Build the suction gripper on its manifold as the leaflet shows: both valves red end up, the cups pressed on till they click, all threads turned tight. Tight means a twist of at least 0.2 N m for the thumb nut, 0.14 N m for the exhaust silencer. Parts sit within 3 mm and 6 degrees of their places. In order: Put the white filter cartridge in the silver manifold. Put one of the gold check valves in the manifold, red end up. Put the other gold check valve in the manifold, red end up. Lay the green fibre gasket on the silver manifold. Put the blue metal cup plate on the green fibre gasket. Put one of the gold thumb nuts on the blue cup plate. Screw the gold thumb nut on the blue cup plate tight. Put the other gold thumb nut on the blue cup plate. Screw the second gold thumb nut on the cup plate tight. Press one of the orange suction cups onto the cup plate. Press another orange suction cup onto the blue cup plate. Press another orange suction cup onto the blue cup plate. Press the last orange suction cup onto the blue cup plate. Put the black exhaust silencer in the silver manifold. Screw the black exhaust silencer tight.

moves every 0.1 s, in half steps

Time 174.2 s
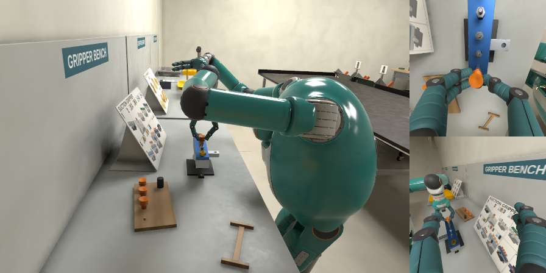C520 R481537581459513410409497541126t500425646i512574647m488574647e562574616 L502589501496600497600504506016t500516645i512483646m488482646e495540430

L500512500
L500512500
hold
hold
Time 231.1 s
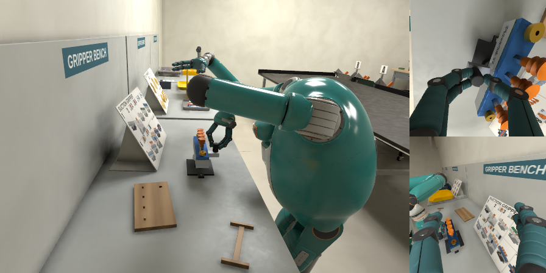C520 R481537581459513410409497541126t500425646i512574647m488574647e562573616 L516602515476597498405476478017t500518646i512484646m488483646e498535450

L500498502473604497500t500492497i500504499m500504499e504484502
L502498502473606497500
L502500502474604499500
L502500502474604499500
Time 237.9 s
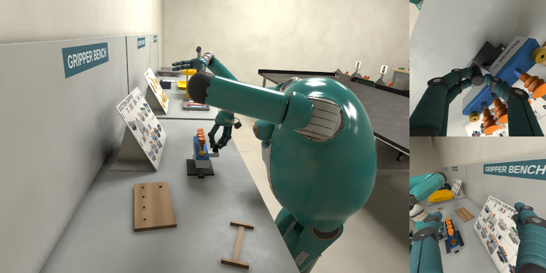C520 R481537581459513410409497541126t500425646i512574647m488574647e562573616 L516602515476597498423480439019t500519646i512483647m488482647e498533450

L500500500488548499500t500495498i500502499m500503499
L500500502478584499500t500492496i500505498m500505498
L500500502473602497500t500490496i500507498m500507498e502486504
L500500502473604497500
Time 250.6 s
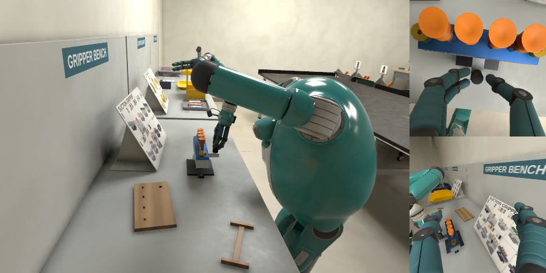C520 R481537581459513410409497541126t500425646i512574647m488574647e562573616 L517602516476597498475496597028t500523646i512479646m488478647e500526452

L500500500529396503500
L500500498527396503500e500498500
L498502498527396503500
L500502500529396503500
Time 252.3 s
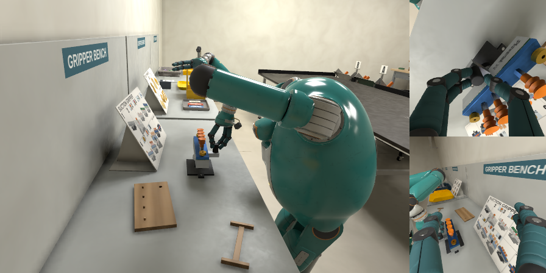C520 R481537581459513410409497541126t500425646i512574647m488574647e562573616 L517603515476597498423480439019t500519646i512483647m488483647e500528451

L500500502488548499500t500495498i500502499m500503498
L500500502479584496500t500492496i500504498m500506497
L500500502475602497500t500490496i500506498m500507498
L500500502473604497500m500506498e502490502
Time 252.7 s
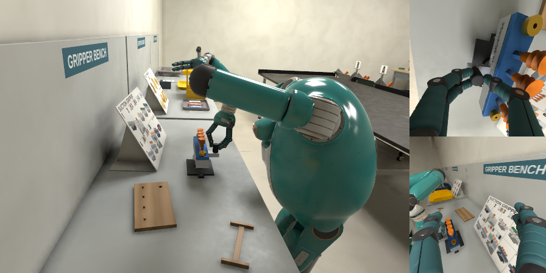C520 R481537581459513410409497541126t500425646i512574647m488574647e562574616 L516603516476597499404476489017t500518645i512484646m488484646e499528451

L502500502473604497500
L502500502474604499500t500490496
L502500502474606499500
L502500502472606499500
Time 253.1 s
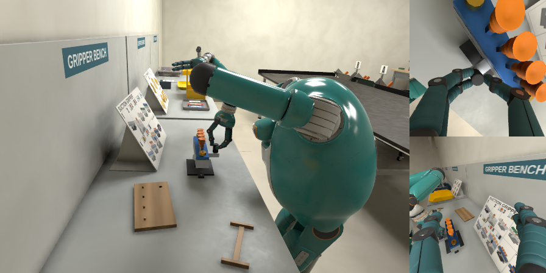C520 R481537581459513410409497541126t500425646i512574647m488574647e562574616 L516603516476597499425482564016t500518645i512485646m488484646e500527451

L502500502471604497500
L504500502471604497500
L504500500473606497500
L504500500474606499500e504492502
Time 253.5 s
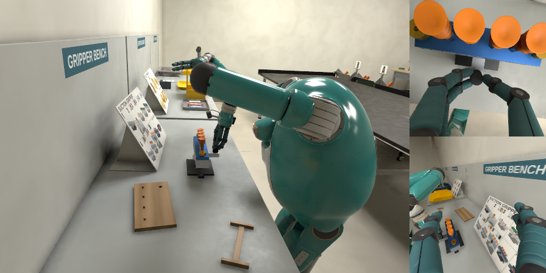C520 R481537581459513410409497541126t500425646i512574647m488574647e562574616 L517603516477597499492499600015t500516644i512484646m488484646e500527452

L504502498474604499500t500492498i500507497m500507498
L504502498472604499500
L502502498471604497500
L502502496471606497500
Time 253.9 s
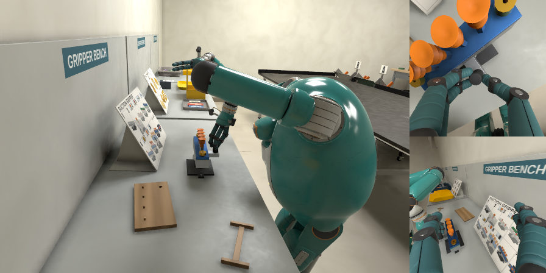C520 R481537581459513410409497541126t500425646i512574647m488574647e562573616 L517603516476597499564516575015t500515644i512483647m488483647e501526452

L500502496471606497500t500495499i500509497m500509497
L500502496472604499500
L500502496472604499500
L498502498472604499500
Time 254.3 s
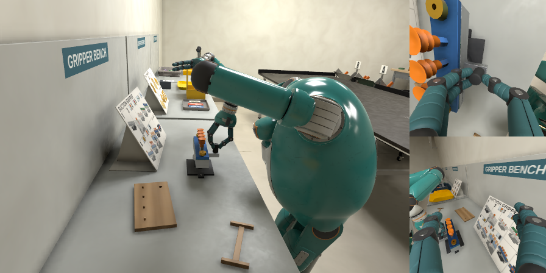C520 R481537581459513410409497541126t500425646i512574647m488574647e562573616 L518603516477597499597524504015t500515644i512483647m488483647e500526452

L498500498474604499500e502490502
L498500498474606499500
L498502500472606499500
L498502500471604497500t500495499i500507498m500508497
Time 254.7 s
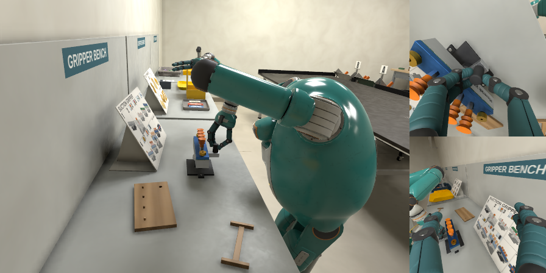C520 R481537581459513410409497541126t500425646i512574647m488574647e562574616 L517603515476597499570516431015t500516645i512484646m488484647e501524452

L500500500473604497500t500493498
L500500500473606497500i500507497
L502500502473606497500i500508497m500504498
L504502502474598499500
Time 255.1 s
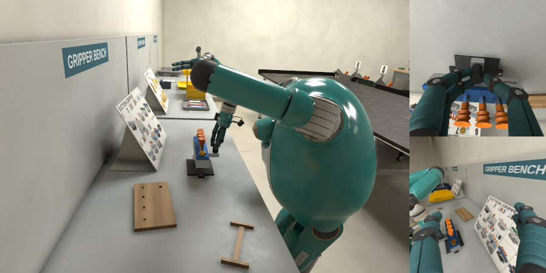C520 R481537581459513410409497541126t500425646i512574647m488574647e562574616 L516603515476597499501499400014t500516645i512482646m488488646e500525451

L506502501484564500500i500510496m500500499
Lt500491497i500513496m500499500
L508500499
hold
Lt500493498i500509498m500501500
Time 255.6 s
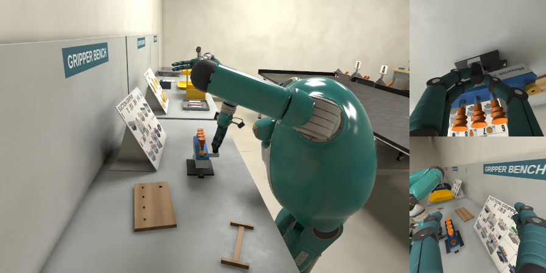C520 R481537581459513410409497541126t500425646i512574647m488574647e562574616 L516603516476597499474492404015t500517646i512482646m488488645e500525451

L508498499500498498500t500498499i500503499
L508496499502492498500t500501500i500499500m500499500
L506496499509462491500t500502500i500498500m500498500e499498492
L506496499514430484500t500503500i500497500m500496500
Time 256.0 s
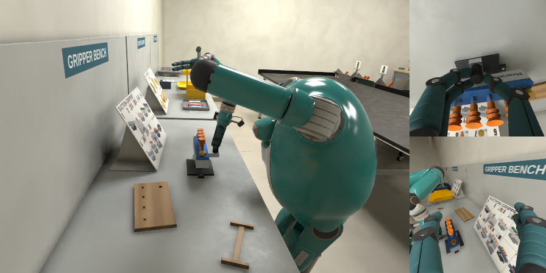C520 R481537581459513410409497541126t500425646i512574647m488574647e562573616 L516602515480598499492497400019t500519646i512481647m488485646e500525450

L502498500516414480500t500503499i500496499m500497499
L500502500514412478500i500499500
L498502500512412479500
L496500500508418481500t500501500e494508483
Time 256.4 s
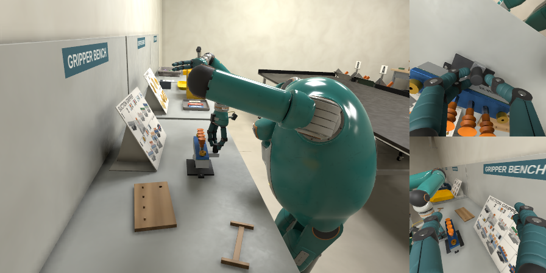C520 R481537581459513410409497541126t500425646i512574647m488574647e562573616 L517602516497600500554502416024t500521645i512479647m488482646e498528446

L498500500503448490500
hold
L500500500500498500500
hold
Lm500501500
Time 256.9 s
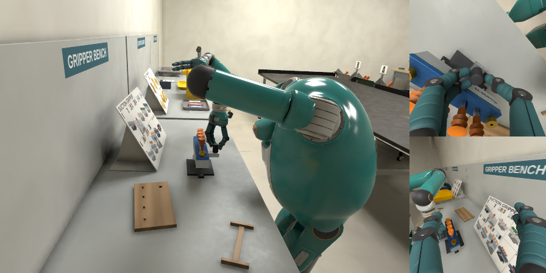C520 R481537581459513410409497541126t500425646i512574647m488574647e562574616 L517603516500600500566500425024t500522645i512479647m488482645e498528445

hold
Lt500496500i500505500m500497501
L500498500500502500500
Lt500496500i500505500
L498498500500502500500t500496501i500505500
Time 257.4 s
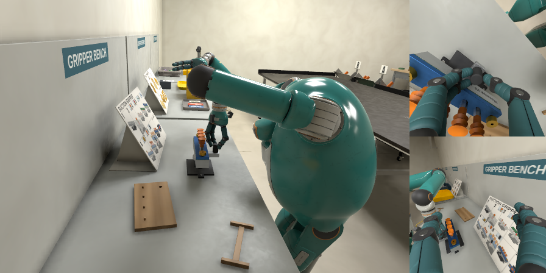C520 R481537581459513410409497541126t500425646i512574647m488574647e562574616 L517602516500600500566500425020t500518645i512483647m488480646e498528445

L498500500500512500500t500496500i500505500
L500500500500524500500t500495498i500504498m500504499
L500502500500534500500t500485493i500512495m500511497
L498502500500538500500t500476487i500519491m500519493
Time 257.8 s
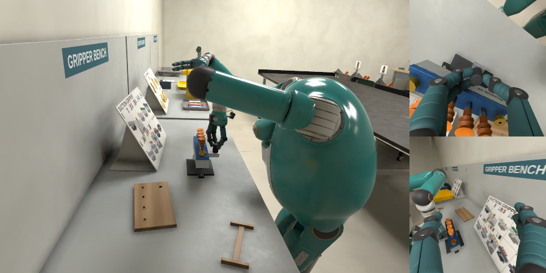C520 R481537581459513410409497541126t500425646i512574647m488574647e562574616 L517602516500600500550500413014t500516645i512486646m488483646e498529445

L498500500500538500500t500473485i500521490m500520492
L496498500500536500500t500472484i500521490
L496498500500538500500m500519491
L496498500500538500500
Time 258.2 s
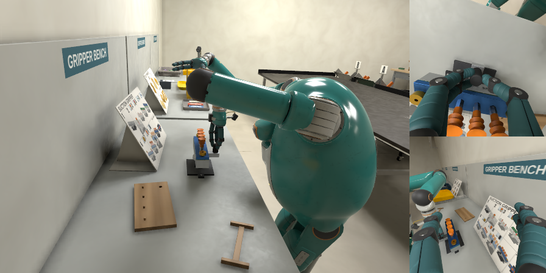C520 R481537581459513410409497541126t500425646i512574647m488574647e562574616 L517602515500600500525500403013t500515644i512487646m488484645e498530444

L496498500500530500500
hold
hold
L496498502500502500500
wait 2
Lt500486494i500511496m500510497
L496496502t500501500i500501500m500501500
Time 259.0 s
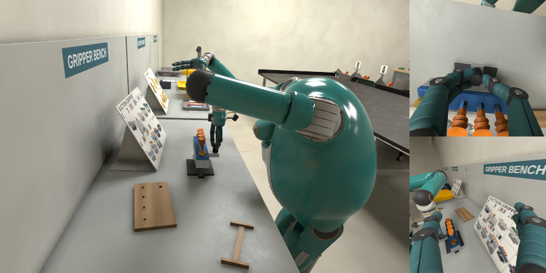C520 R481537581459513410409497541126t500425646i512574647m488574647e562574616 L517603515501600500516500401013t500515644i512487646m488484645e497531444

L496494502t500501500i500499500m500499500
Lt500502500i500497500m500497500
L498496500t500502500i500496500m500496500
Lm500496500
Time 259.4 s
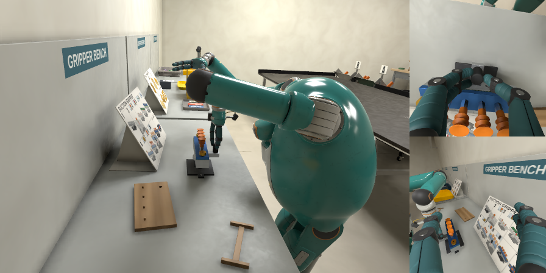C520 R481537581459513410409497541126t500425646i512574647m488574647e562574616 L516602516500600500515500401020t500519645i512484646m488482645e497531444

Lt500502499m500499500
Lt500501499
L502496500t500504500i500495500m500498500
L502478500t500510501i500488500m500491501
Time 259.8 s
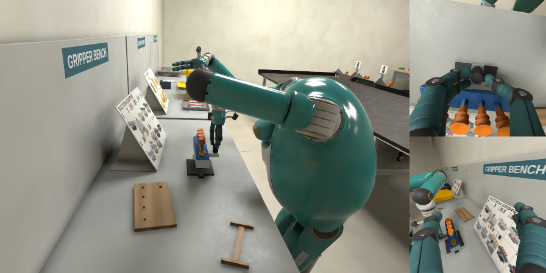C520 R481537581459513410409497541126t500425646i512574647m488574647e562574616 L516601515500600500515500401025t500522645i512480646m488479645e497530444

L500454498t500510501m500490501
L498430486505500506500e509452471
L497416470512500515500t500504500e510440445
L494414450521500524500m500498500e512440412
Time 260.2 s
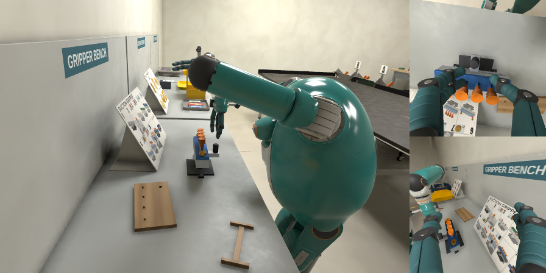C520 R481537581459513410409497541126t500425646i512574647m488574647e562573616 L516585511493599507515508401044t500531645i512470646m488471646e499521438

L493420436527500529500i500499500e518450393
L493426438527500529500e524456393
L494438446523500524500e526468406
L493452459516500516500e524480431
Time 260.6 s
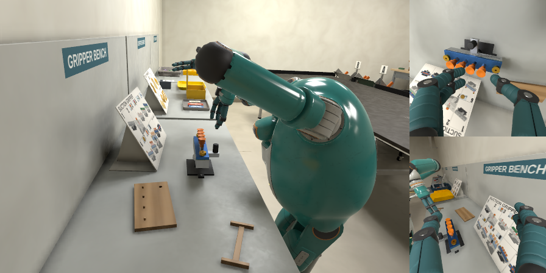C520 R481537581459513410409498541126t500425646i512574647m488574647e562574616 L514571499473593525511529405045t500532645i512470646m488470646e504512416

L495462470509500511500
L498478484
L499496494
hold
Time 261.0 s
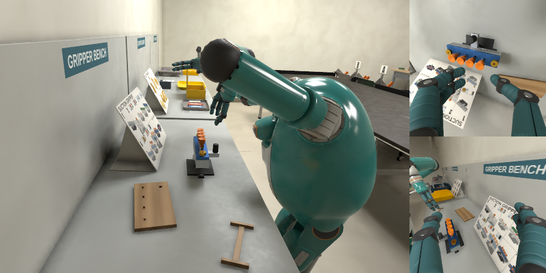C520 R481537581459513410409497541126t500425646i512574647m488574647e562573616 L513567496470591528510532406045t500532645i512470646m488470646e507510409

hold
hold
hold
hold
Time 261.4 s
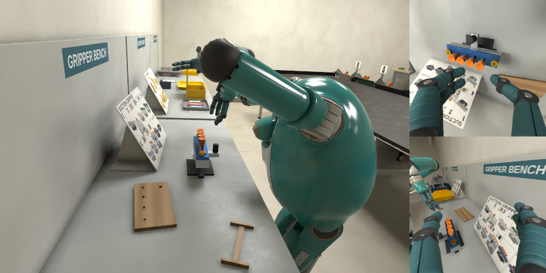C520 R481537581459513410409497541126t500425646i512574647m488574647e562573616 L513567496470591528510532406045t500532645i512470646m488470646e507510409

L500500500
hold
hold
hold
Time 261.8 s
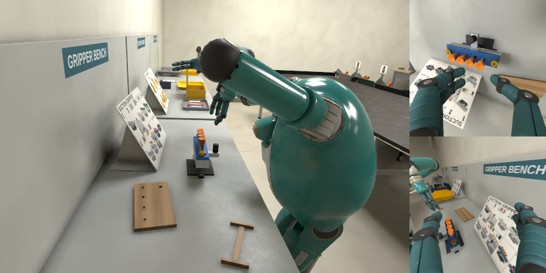C520 R481537581459513410409497541126t500425646i512574647m488574647e562573616 L513567496470591528510532406045t500532645i512470646m488470646e507510409

done
